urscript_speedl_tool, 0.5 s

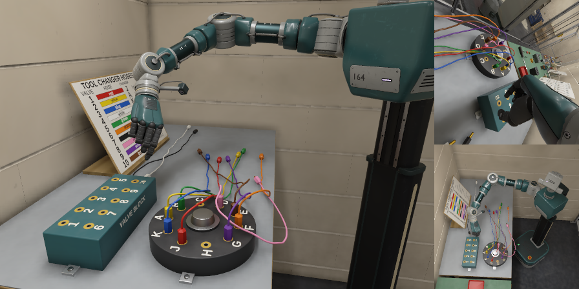R -180 266 726, -27 96 -8, 40 3 -91, 18, tips 15 24 124, 15 70 126, 7 44 74, -10 40 66, -21 39 60. Base. Camera 404, 0 32 95, 100 -1 0

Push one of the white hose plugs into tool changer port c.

speedl(in_tool([0.030, -0.120, 0.026, -0.18, -0.51, -0.48]), a=5)
rq_move(208)
set_thumb([0.000, 0.000, 0.000])
set_index([0.000, 0.000, 0.000])
set_middle([0.000, 0.000, 0.000])
set_ring([0.000, 0.000, 0.000])
set_little([0.000, 0.000, 0.000])
set_base([0.000, 0.000, 0.000])
